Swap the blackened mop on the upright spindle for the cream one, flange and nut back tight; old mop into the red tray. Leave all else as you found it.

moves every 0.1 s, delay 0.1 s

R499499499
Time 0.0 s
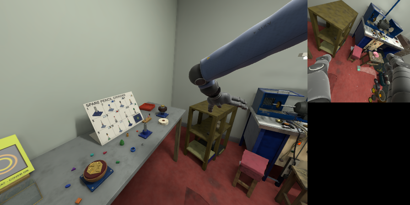C520 R613566403570558542570456444152t500408677i515590678m485590678e607456295

R499497499
R499493499e501496502
R498487499e501490503
R498481500e502484503
R498477500e502482502
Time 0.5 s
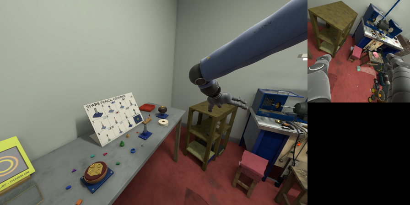C520 R613566403569558542571456444152t500408677i515590678m485590678e607457295

R499472499e502480500
R499473499e502480500
R499476499e502481501
R499478499e501482502
R499479499e501482503
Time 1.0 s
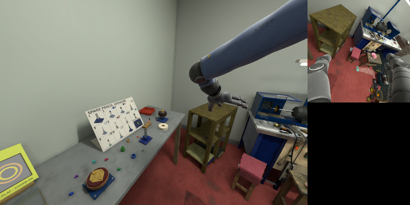C520 R613564403569559542571456444152t500408677i515590678m485590678e607456294

R498478499e501482503
R498478499e502482502
R499479499e502482503
R499477499e502481503
R498477500e501481503
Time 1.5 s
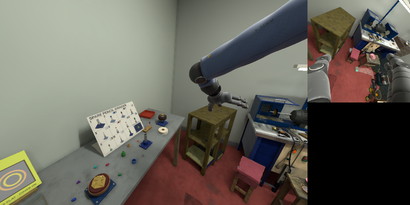C520 R613565403569559542570456444152t500408677i515590678m485590678e607456294

R498478500e501481502
R499478499e501482502
R499479499e502482502
R498479499e502482503
R498478499e502482503
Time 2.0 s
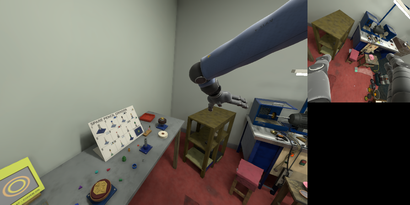C520 R613565403569559542571456444152t500408677i515590678m485590678e607456294

R498479499e502482503
R499484499e502484505
R499490499e501490505
Re501497504
hold
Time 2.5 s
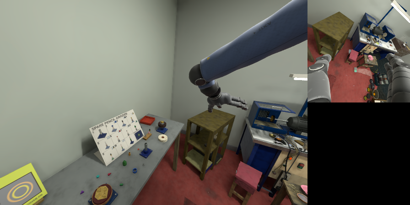C520 R613567403569559542570456444152t500408677i515590678m485590678e607456295

hold
R498497499
hold
B501499501
B505496508
B513491518
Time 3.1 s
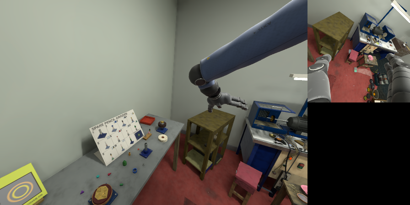C520 R613566403569559542570456444152t500408677i515590678m485590678e607456295

B522485530
B530479540
B537474550
B542471558
B547469564
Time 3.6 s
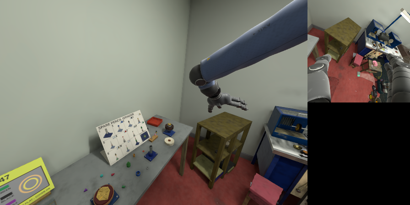C520 R614567404569559542571456444152t500408677i515590678m485590678e607456296

B551467568
B553465571
B552466570
B551466569
B549468565
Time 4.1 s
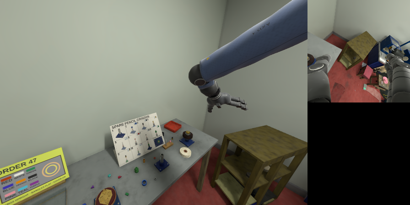C520 R613567404569559542571456444152t500408677i515590678m485590678e606456295

B545471560
B538474552
B531478543
B524483533
B516489522
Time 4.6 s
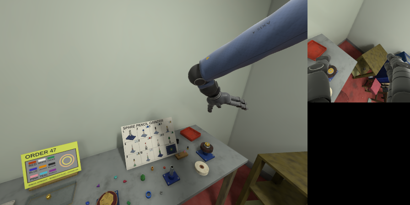C520 R613567403569559542570456444152t500408677i515590678m485590678e605455294

B508495510
hold
hold
hold
hold
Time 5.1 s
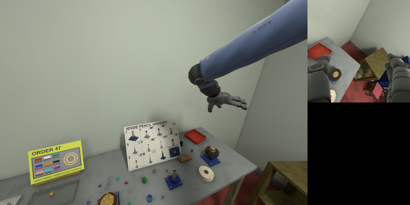C520 R613566403570558542570456444152t500408677i515590678m485590678e606455295

hold
hold
hold
hold
hold
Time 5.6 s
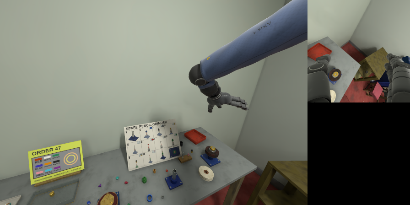C520 R613567403569559542571456444152t500408677i515590678m485590678e606456295

hold
hold
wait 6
R499501500501501501500t500506500i500494500m500494500
R499503502501503503500t500512500i500488500m500488500
R498507504502506506500t500511500i500489500m500489500
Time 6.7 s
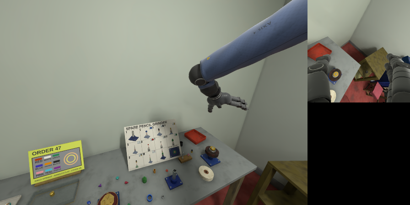C520 R613567403569559542570457444152t500410677i515589678m485589678e607456295

R498510506504508508500t500510499i500490499m500490499
R498513507505510510500t500507499i500489499m500489499
R498516507505512512500t500506500i500489500m500489500
R497516507505512513500t500506500i500488500m500488500
R497516506506512512500t500507500i500487500m500487500
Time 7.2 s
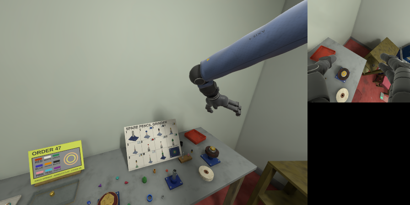C520 R613574407565568535566472430122t500426677i515569678m485569678e611462300

R497516505506513512500t500508500i500488500m500488500
R497516505505513512500t500508500i500488500m500488500
R497515505505513512500t500508500i500488499m500488499
R497516504506513511500t500509500i500488495m500488495e514516508
R497515504506513511500t500510500i500488489m500488489e514515506
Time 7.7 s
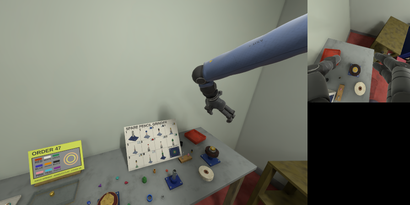C520 R612584410556579527550494414092t500437677i515551678m485551678e618470305

R496515503506513511500t500510500i500488484m500488484
R497516502505513511500t500509500i500496493m500496493
R497516502505513511500t500511492i500496493m500496493
R497516501506514511500t500512487
R496515501506514511500t500512484
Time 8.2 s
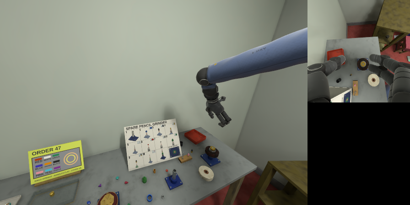C520 R610593412545587522527511404062t500452675i515536664m485536664e626478308

R497515500505514511500t500509494i500498498m500498498
R497515500505514510500t500508502i500494497m500494497
R497515499506514510500t500498504i500501500m500501500
R497515499506514510500t500499495e520517498
R497514498505514510500t500498494
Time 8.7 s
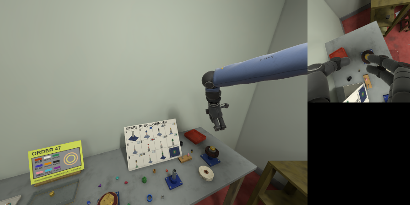C520 R609603412532592521494524403045t500465665i515532659m485532659e638488307

R496515497505514510500
R497514497506514510500t500499498
R498514496506514510500
R497514495506515510500
R497515494505515509500
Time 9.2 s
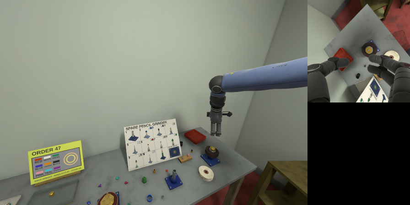C520 R608611411521595523466530411048t500464659i515534660m485534660e647496305

R498514494506515509500
R498514494506515509500e521518490
R499514492506515509500
R499513492506514508500
R499511492505513507500
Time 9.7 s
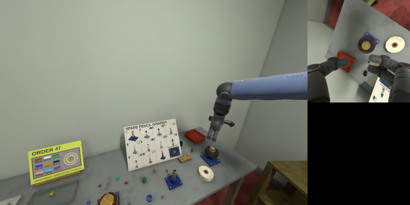C520 R607620408512595529435530430049t500464659i515534660m485534660e660507299

R498510493504511507500
R498507495503508505500
R499503496502505503500
R498500498
hold
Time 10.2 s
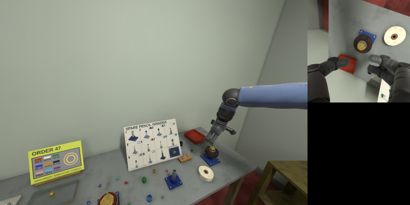C520 R607625406508594533423527443049t500464659i515534660m485534660e664511297

R499499499500500500500
hold
hold
hold
R498497500
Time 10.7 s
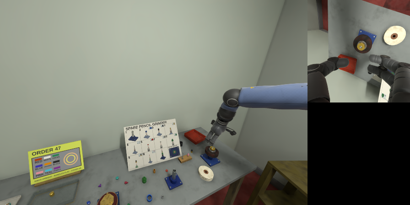C520 R607625406508594533422527443049t500464659i515534660m485534660e665512296

R497497499
hold
hold
hold
R499500500499502500500t500502501i500499500m500499500
R500502500498504501500t500506499i500496499m500496499
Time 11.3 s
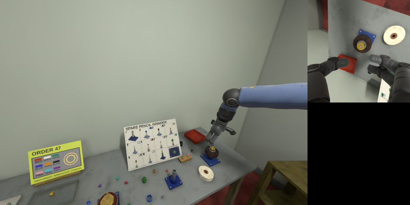C520 R606625405508594533422527443049t500464659i515534660m485534660e665512296

R500505501497507503500t500502500i500498500m500498500
R500508501496510505500t500508497i500493498m500493498
R501511501495512505500t500499500i500501500m500501500e496509510
R502513501494514505500e494509513
R502514501493515505500i500503501m500503501
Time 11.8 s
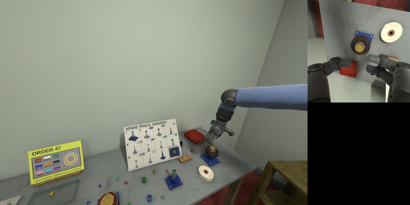C520 R607629406506596526413518454037t500470657i515530659m485530659e663514300

R502514501493515505500
R502514501493515505500
R502514501493515504500
R502513501493515503500
R502514501493515502500
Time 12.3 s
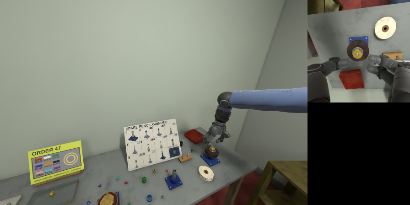C520 R609637407502599511402505479044t500466658i515533660m485533660e660521307

R501515501494513502500
R500516501495510501500e492512513
R501515500497506501500
R500514499498503500500
R499512499
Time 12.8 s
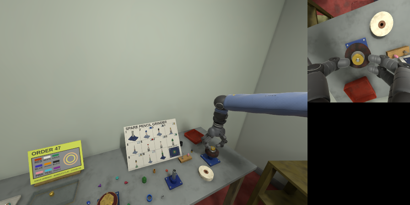C520 R610646407500600501400500499044t500466658i515533660m485533660e657526313

R498508500
R499504499
R499501499
hold
hold
